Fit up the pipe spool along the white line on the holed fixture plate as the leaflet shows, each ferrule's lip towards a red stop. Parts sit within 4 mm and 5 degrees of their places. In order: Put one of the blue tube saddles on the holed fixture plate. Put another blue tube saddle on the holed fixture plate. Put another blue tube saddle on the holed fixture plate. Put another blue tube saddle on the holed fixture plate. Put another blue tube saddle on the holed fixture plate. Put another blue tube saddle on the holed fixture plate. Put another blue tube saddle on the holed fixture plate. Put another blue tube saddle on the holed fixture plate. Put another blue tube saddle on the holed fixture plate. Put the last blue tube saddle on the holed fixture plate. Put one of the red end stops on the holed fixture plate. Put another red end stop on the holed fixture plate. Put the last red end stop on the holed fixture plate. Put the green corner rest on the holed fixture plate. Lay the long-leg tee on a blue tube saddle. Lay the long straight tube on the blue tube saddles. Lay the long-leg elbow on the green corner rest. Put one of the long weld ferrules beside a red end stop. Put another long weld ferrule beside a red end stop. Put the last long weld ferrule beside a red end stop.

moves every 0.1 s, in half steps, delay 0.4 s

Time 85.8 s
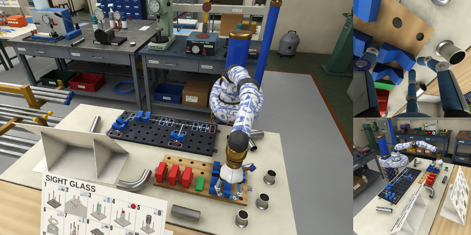C537 R548695376495599484474484405067t500417646i518510647m482510647e579622462

Rt500510500m508496500
Rt500510499i492495499m508495498
Rt500512499i490493497m510493496
Rt500514500i489490494
Rt500514503i489488492
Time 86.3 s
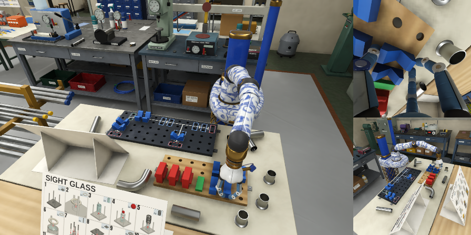C537 R548695376495599484474484405055t500423646i512508648m488508648e579622462

Rt500514506i493487493
Rt500512506i496486493
hold
hold
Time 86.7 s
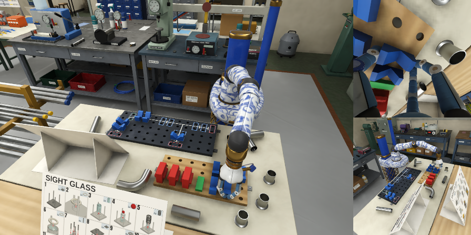C537 R548695376495599484474484405048t500425643i507507648m492507648e579622462

hold
hold
R500488500
R500476500
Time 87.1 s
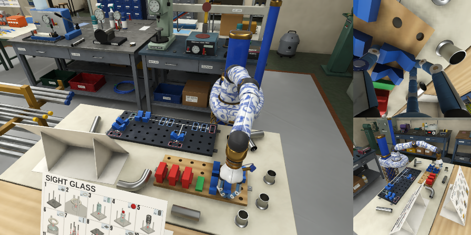C537 R548695376495599484474484405048t500423646i508506647m494507647e579622462

R499460502
R499454502
R500468500
R500488500
hold
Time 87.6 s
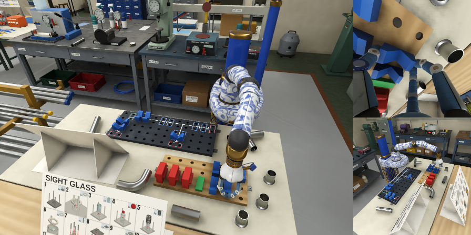C537 R548692376495599484474484405048t500423646i508506647m494507647e578620462

hold
hold
hold
hold
